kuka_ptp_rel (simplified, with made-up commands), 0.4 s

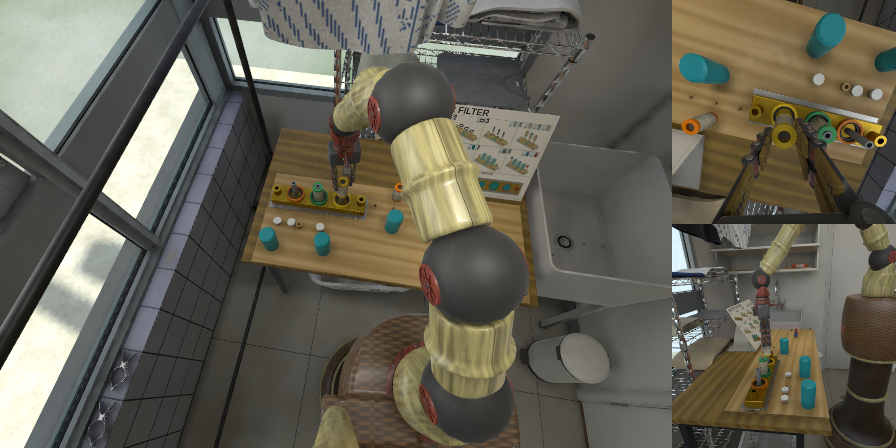R joints -18 36 32 75 0 38 8, 640 201 174, -1 0 -100, -17 98 0, 35. Torso joints 400. Base. Camera 42 198 1070, 44 2 -90, 5 -100 0

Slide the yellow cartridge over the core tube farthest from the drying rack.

PTP_REL {A1 -0.01, A2 3.43, A3 0.92, A4 -1.70, A5 0.02, A6 -2.68, A7 -0.02}
GRIP(0.0)
